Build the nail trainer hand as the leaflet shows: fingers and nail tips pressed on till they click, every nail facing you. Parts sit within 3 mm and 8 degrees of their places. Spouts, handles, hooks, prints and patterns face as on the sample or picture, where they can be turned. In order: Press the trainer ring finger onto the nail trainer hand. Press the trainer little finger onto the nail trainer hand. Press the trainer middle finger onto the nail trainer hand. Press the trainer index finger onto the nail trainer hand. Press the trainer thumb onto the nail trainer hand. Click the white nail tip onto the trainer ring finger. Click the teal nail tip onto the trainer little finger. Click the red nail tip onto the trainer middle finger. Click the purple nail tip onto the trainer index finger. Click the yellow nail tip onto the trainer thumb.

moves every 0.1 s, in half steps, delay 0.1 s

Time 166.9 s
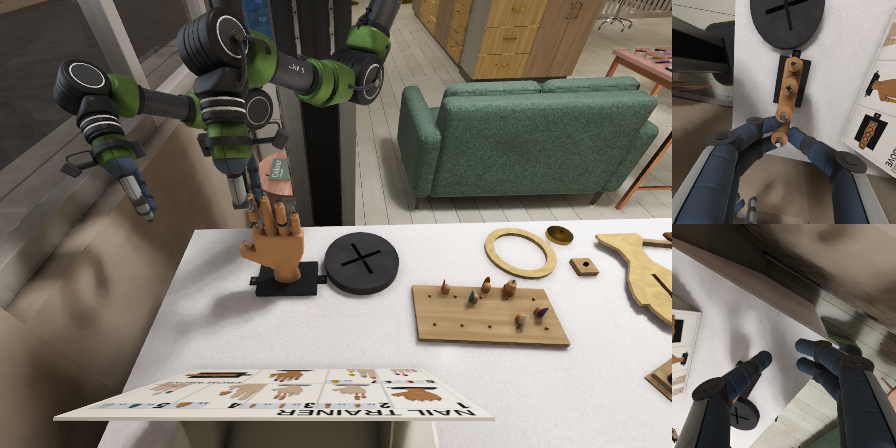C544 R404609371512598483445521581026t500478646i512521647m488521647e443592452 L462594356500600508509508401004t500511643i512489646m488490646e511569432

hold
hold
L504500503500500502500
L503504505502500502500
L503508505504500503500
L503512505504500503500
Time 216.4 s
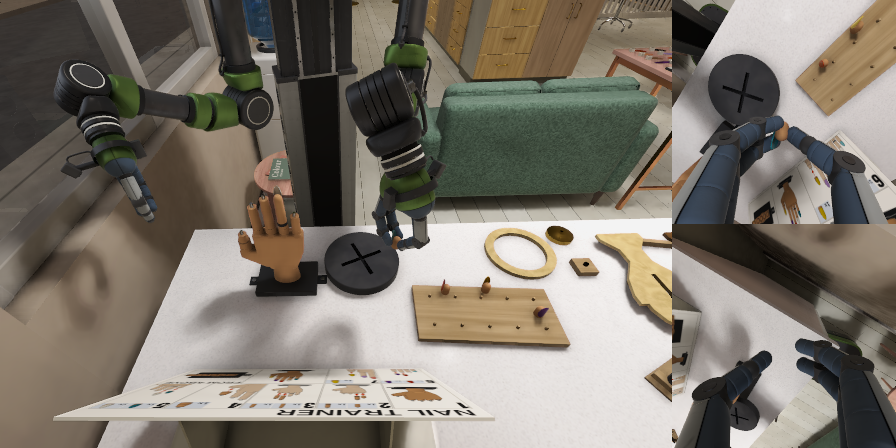C544 R404609370512598483445520581026t500478646i512521647m488521647e443592452 L523606346500600507556506417003t500511644i512491646m488489646e537580435

L369420531499572506500
L369422533499572506500
L373426536497574506500t500476486i500520490m500522488
L379434535497570504500t500473484i500522488m500525486
L391446533497566504500t500476486i500520490m500523488
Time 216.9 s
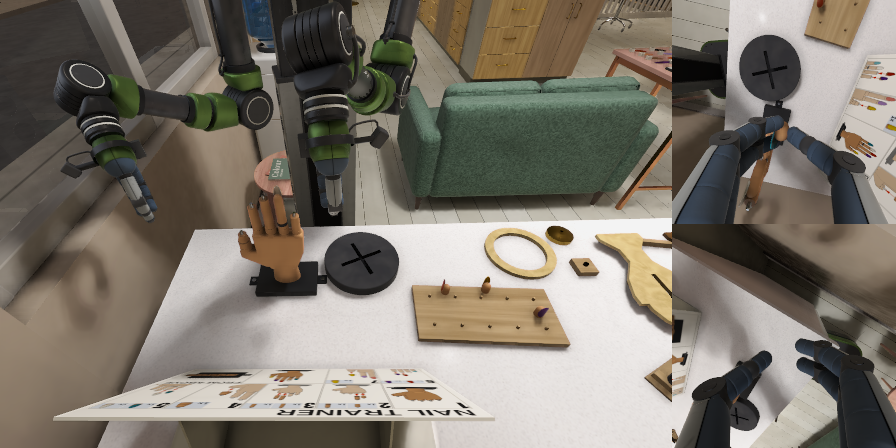C544 R404609370512598483445521581026t500478646i512521647m488521647e443592452 L495590352501600506507506400003t500511644i512491646m488489646e528577434

L415474527497554504500t500477487m500522488
L438504522497540504500t500480490i500517492m500519490
L466532513498524502500
L485546508t500481491i500515493m500518491
L497544504
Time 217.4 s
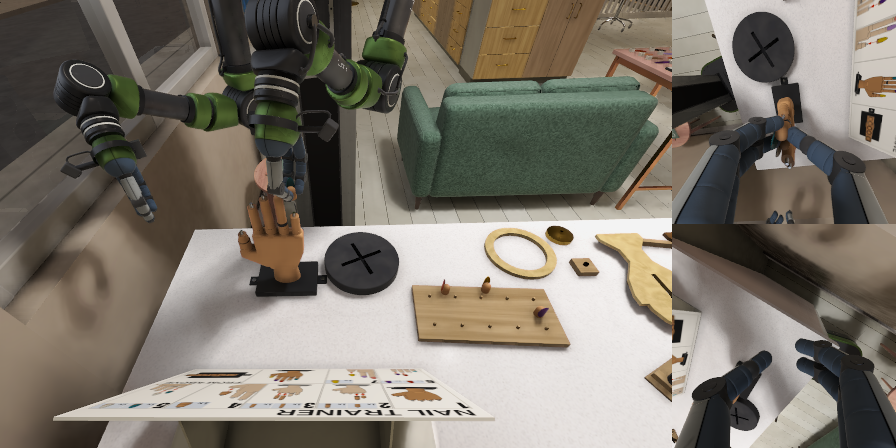C544 R404609370512598483445521581026t500478646i512521647m488521647e443592452 L480589356501600504474504403004t500511644i512491646m488489646e522576435

L501534504500500502500
L501520504
hold
hold
hold
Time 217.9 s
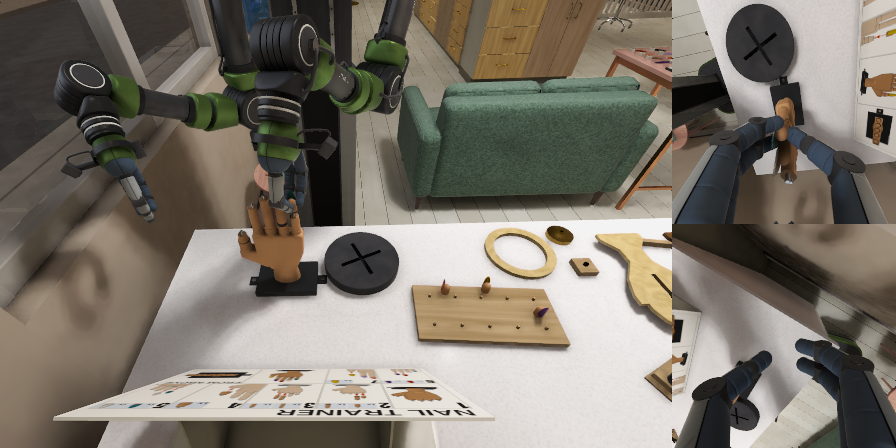C544 R404609370512598483445521581026t500478646i512521647m488521647e443592452 L480594357501600504474504404004t500511644i512491646m488489646e523578437

hold
L504500503
L505502505495500503500
L505506505
L503510507495502503500
L501512504
L502514502
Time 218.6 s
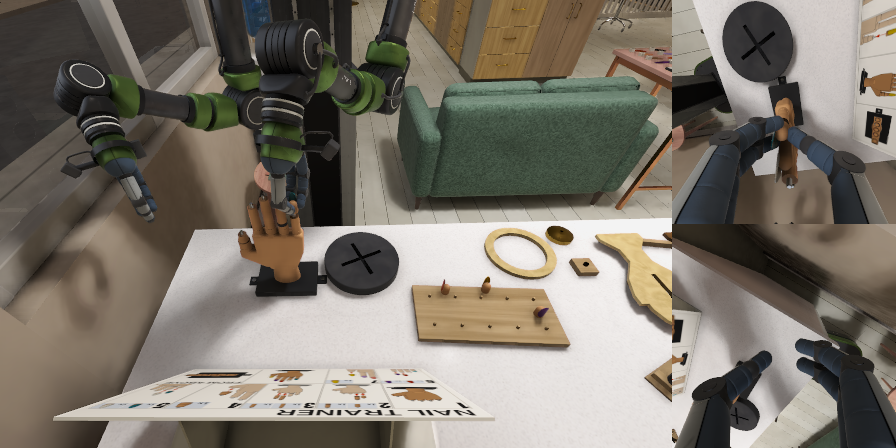C544 R404609370512598483445521581026t500478646i512521647m488521647e443592452 L480596357499600502473502404004t500511644i512491646m488489646e525579439

L502514502
L502514502
L502516502t500478489i500518492m500521490
L504520503t500475486i500520490m500523488
L504524503t500473484i500522489m500525487
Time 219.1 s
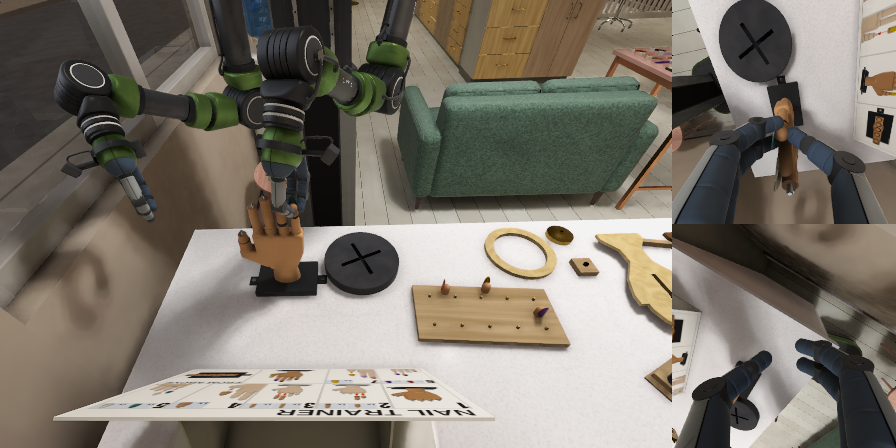C544 R404609371512598483445521581026t500478646i512521647m488521647e443592452 L480598357499600501473501404003t500511644i512491646m488490646e525580440

L504526503m500525486
L504528503
L504528503
L503532505t500473484i500523488m500523489
L503536505
